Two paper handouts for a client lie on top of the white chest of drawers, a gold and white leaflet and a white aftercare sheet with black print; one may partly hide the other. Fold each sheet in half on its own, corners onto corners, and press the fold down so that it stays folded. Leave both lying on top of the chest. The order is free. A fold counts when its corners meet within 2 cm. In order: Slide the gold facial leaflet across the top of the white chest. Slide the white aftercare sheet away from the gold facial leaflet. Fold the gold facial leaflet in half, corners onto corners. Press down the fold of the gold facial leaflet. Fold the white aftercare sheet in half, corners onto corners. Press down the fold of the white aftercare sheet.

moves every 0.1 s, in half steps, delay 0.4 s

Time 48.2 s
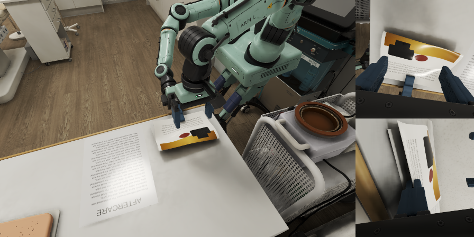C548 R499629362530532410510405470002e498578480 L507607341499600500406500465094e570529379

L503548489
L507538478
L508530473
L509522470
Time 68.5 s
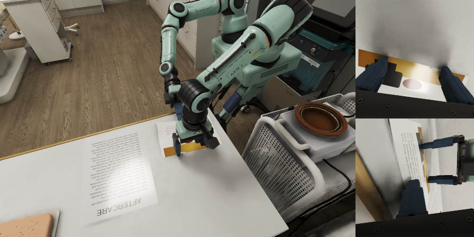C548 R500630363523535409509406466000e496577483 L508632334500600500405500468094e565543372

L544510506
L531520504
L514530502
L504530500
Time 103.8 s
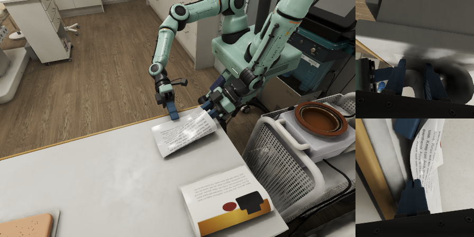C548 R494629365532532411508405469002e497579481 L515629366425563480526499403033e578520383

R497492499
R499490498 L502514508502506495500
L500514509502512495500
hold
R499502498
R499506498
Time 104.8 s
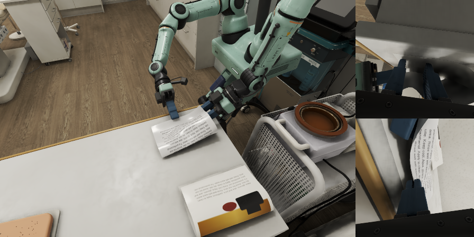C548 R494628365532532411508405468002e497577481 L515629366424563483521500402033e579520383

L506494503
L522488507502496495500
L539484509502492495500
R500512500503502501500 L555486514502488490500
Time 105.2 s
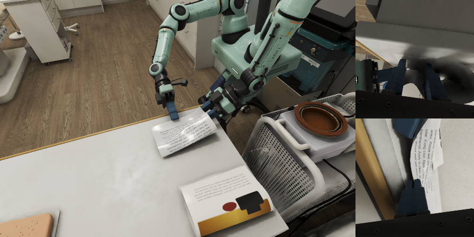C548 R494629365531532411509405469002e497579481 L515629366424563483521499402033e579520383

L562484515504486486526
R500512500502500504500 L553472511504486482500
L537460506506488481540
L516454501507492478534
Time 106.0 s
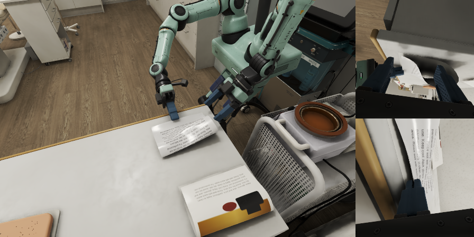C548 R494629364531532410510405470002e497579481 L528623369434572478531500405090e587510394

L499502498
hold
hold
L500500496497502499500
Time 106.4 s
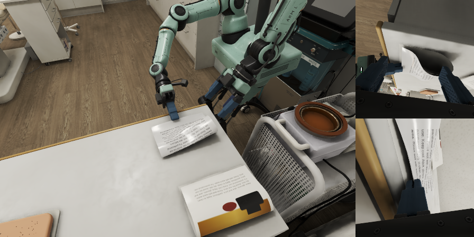C548 R494629364531532410510405470002e497579481 L529617369442579480533500405094e591505402

L498500488493504495500
L495498473488508490500
L492496459480512483500
L490494447475518477500
L487490437472524472500
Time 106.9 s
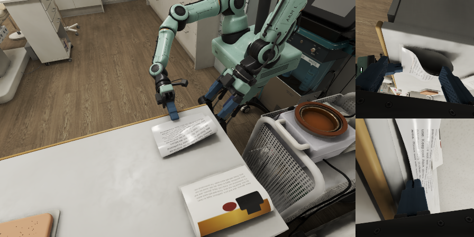C548 R494629364531532410510405470002e497579481 L529617369442579480532500405094e591505402

L486484430470528468500
L483476430470532464500
L482470435472536460500
L478464441478540457500
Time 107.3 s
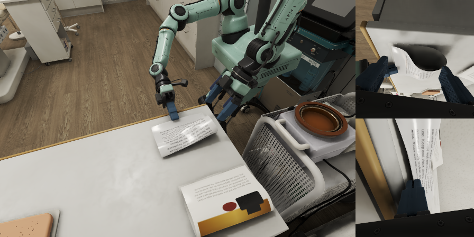C548 R494629364531532410510405470002e497579481 L528616363447581475525487404094e590505401

L476458454482546457500
L473454467488550459500
L472450481494552463500
L469448493500552466500
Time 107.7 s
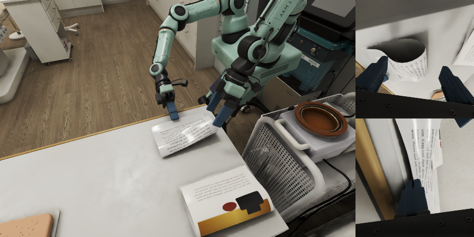C548 R494629364531532410510405470002e497579481 L525613351460586469502467406094e588506399

L470448507506552472500
L472450515510552477500
L474452520511550483500
L476456524513548486500
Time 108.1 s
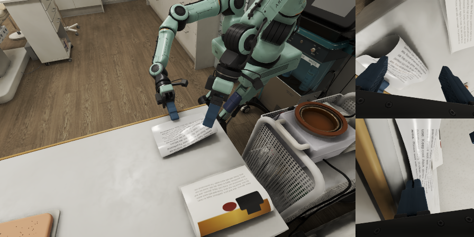C548 R494629364531532410510405470002e497579481 L520603344476593472462464415094e585508397

L478460523511542490500
L482468521510534493500
L488478515507524496500
L493486508
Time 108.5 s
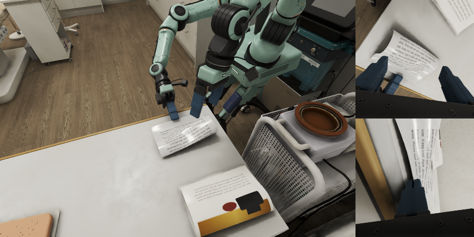C548 R494629364531532410510405470002e497579481 L516595346482597483436475428094e583510395

L497494504503506501500
hold
hold
hold
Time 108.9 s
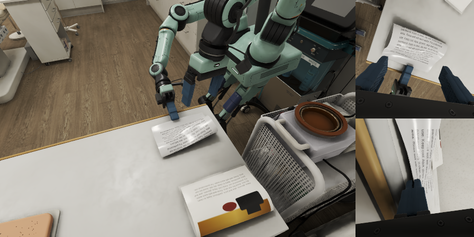C548 R494629364531532410510405470002e497579481 L513589350484598493420483443094e582511394

hold
hold
L498502496
hold
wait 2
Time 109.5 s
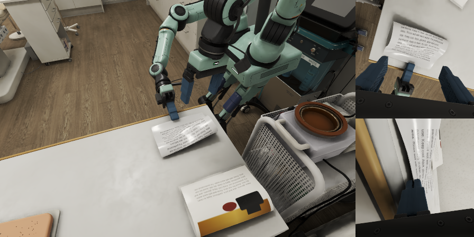C548 R494629364531532410510405470002e497579481 L512588351483598494418483445094e582511394

L490536481502512490500
L480572463504526482500
L472602451505534475500
L470608452505536475500
L475614461503526480500
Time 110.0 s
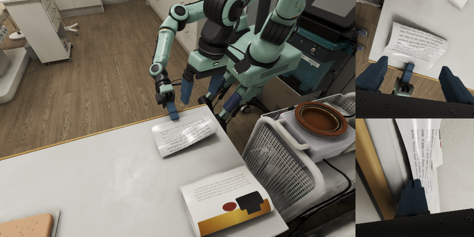C548 R494629365531532410510405470002e497579481 L512588350483598494418483445094e581512393

L482614469501518488500
L488594481500508496500
L495566491
L498546496
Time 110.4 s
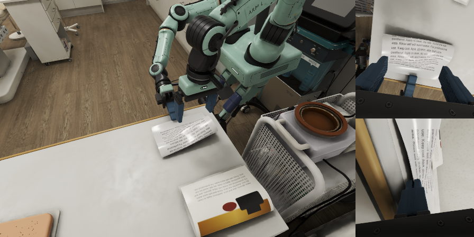C548 R494629364531532410510405470002e497579481 L508603343495600499409495460094e571523383

L501540497
L503538492
L503538485
L507534478
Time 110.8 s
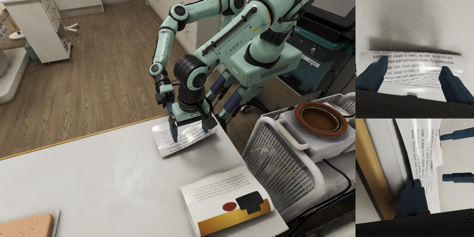C548 R494629364531532410510405470002e497579481 L506620339501600500406501467094e564535377

L508528476
L508522476
L505520479
L504524486
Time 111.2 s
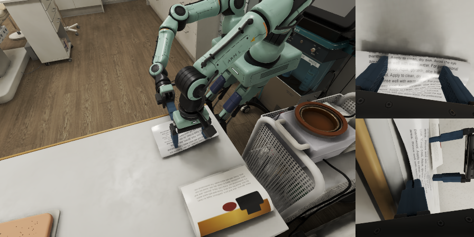C548 R494629364531532410510405470002e497579481 L506627338500600500406500467094e563538375

L503528492
L503524496
hold
hold
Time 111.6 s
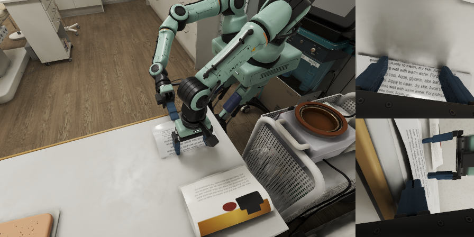C548 R494629364531532410510405470002e497579481 L508631334500600500406500467094e563541373

hold
R500502500503500501510
R498494501503500501512
R499492503
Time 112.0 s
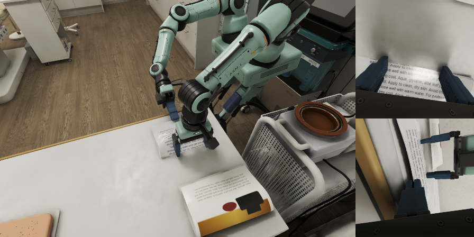C548 R494629364531531410510405470002e497579481 L508632334500600500406500467094e563542373

R497496506
R492494515e493480513
R491492525
R488490533
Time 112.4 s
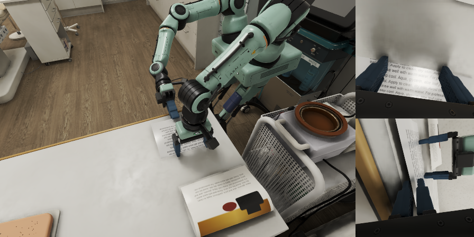C548 R494628364531532410511405470013e497578481 L508632334500600501406500467093e563542373

R491484534
R498474526503500501500
R506462511
R515460490505500502500
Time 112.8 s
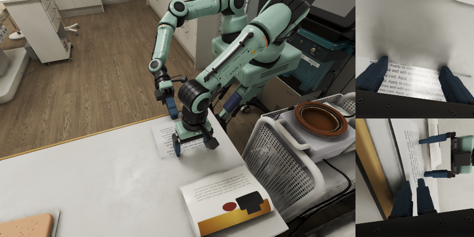C548 R493627368531532411511405469014e496576484 L508632334500600501406500467094e563542373

R519466476505498502500
R517478476
hold
R501500493502500499500
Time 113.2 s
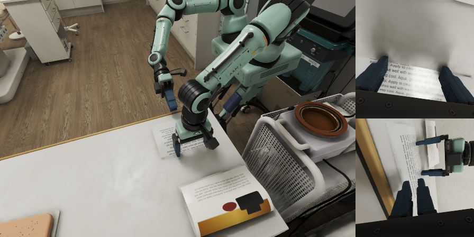C548 R493621372530534411511406468014e494570489 L508632334500600501406500467094e563542373

hold
hold
hold
hold
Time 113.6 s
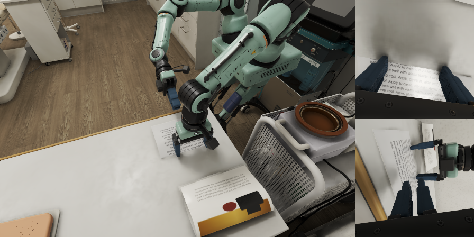C548 R495618369531536412512407467014e496565486 L508632334500600500406500467094e563542373

hold
hold
hold
hold
hold
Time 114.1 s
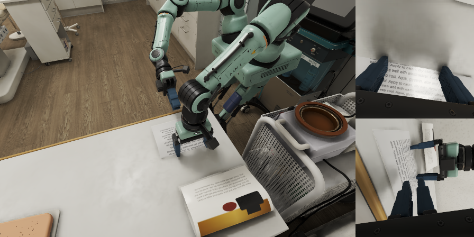C548 R495618369531536412512407466014e496565486 L508632334500600500406500467094e563542373

hold
hold
hold
R500520482500502500500
